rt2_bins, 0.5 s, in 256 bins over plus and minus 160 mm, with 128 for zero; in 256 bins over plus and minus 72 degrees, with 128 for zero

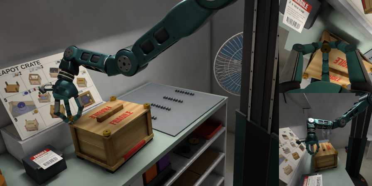R 504 -370 187, 3 -1 -100, -81 -59 -2, 21, tips 0 -18 151, 16 9 151, -16 10 150. Base. Camera 453 574 619, -23 -90 -37, -95 29 -11

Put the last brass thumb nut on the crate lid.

0 126 129 128 128 128 128 245 128 128 128 128 128 128 128 128 128 128 128 128
